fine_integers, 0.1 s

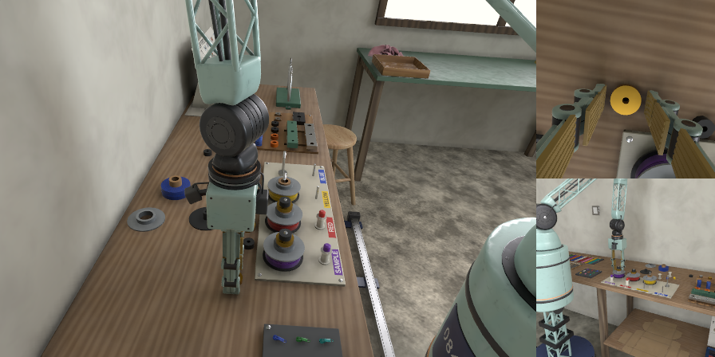R 491 -216 26, 0 0 -100, 0 -100 0, 54. Base. Camera 435 312 610, 0 -84 -55, -100 -4 6
49105,-21631,2635,-31396,-8,-11,5381,0,0,0

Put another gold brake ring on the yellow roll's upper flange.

49127,-21631,2600,-31403,-12,-25,2979,-4,-6,-1
